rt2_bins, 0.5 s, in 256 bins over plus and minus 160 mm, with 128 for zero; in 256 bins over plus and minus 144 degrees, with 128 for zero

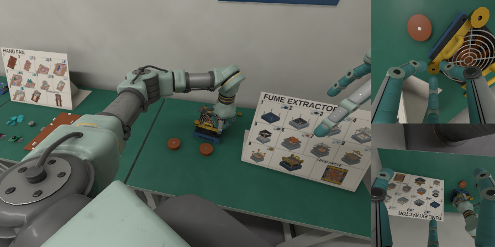R 448 -56 433, 0 0 -100, 0 100 0, 142, tips 0 -82 147, 71 41 147, -71 41 147. L 567 235 109, 0 0 -100, 14 99 0, 25, tips 0 21 147, 17 -10 147, -18 -10 147. Base. Head 38 46. Camera 90 51 644, 54 43 -72, 62 -79 0

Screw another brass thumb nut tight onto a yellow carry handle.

0 128 128 128 128 128 128 0 128 128 128 128 128 128 128 128 128 127 128 129 128 128 184 209 128 128 128 128 128 128 128 128 128 128 128 128 128 128
